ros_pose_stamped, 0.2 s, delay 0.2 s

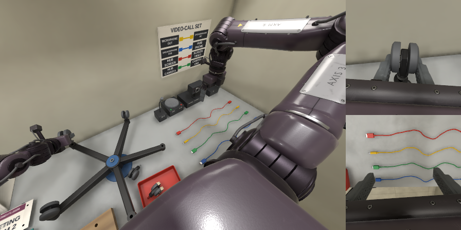R 375 -515 309, 0 0 -100, 0 -100 0, 110. L 723 177 156, 76 -20 -61, -26 -97 -1, 39. Base. Camera 115 -51 686, 52 -43 -74, -63 -77 0
right_pose: {position: {x: 0.3747, y: -0.5153, z: 0.3086}, orientation: {x: -1.000, y: 0.000, z: 0.001, w: 0.001}}
right_gripper: {position: 0.1100}
left_pose: {position: {x: 0.7235, y: 0.1770, z: 0.1563}, orientation: {x: 0.890, y: -0.117, z: 0.436, w: 0.054}}
left_gripper: {position: 0.0395}
base: {forward: 0.0000, left: 0.0000, turn_left: 0.000}

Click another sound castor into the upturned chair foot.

right_pose: {position: {x: 0.3746, y: -0.5154, z: 0.3086}, orientation: {x: -1.000, y: 0.000, z: 0.001, w: 0.001}}
left_pose: {position: {x: 0.7227, y: 0.1785, z: 0.1518}, orientation: {x: 0.888, y: -0.121, z: 0.439, w: 0.056}}
left_gripper: {position: 0.0000}
base: {forward: -0.0001, left: 0.0002, turn_left: 0.000}
